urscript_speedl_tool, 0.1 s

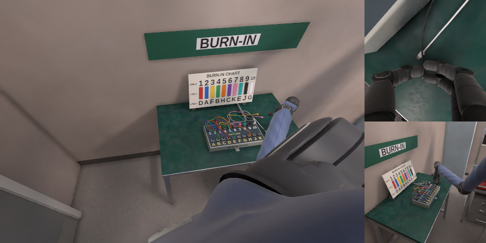R 626 943 680, -5 100 -9, 50 10 86, 0, tips 0 -14 160, 15 5 160, -15 7 160. Base. Head -35 50. Camera 954, 0 77 64, 100 0 0

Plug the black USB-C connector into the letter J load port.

speedl(in_tool([0.002, 0.008, 0.017, 0.01, 0.08, -0.16]), a=5)
rq_move(255)
set_thumb([0.000, 0.000, 0.000])
set_index([0.000, 0.000, 0.000])
set_middle([0.000, 0.000, 0.000])
set_base([0.000, 0.000, 0.00])
set_head([0.00, 0.00])
